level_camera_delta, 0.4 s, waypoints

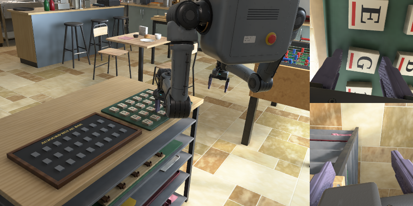R 428 630 1687, -2 100 7, 93 5 -37, 94. L 72 664 1383, 1 100 0, -76 0 65, 60. Base. Camera 688, 2 41 91, 100 -5 0

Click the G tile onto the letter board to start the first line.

R500500500 L500506500500500500483 B500500500
